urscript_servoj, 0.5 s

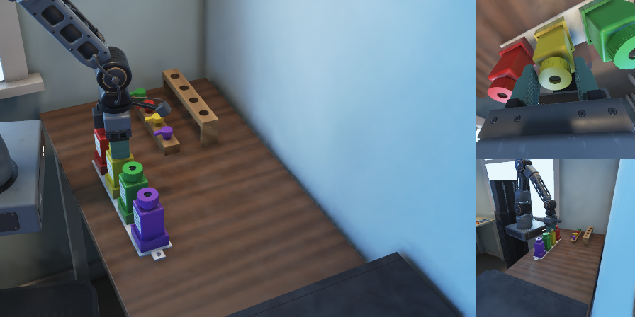R joints -5 6 139 0 35 4, 353 29 892, 1 0 -100, 2 -100 0, 51. Torso joints 458. Base. Camera 345 -1092 1728, 19 76 -62, 98 -20 5
servoj([-0.0960, 0.1070, 2.4187, 0.0021, 0.6106, 0.0771])
rq_move(117)
set_torso([0.458])
set_base([0.000, 0.000, 0.0000])

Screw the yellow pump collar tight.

servoj([-0.0953, 0.1040, 2.4222, 0.0042, 0.6068, -0.8365])
rq_move(158)
set_base([0.000, 0.000, -0.0003])
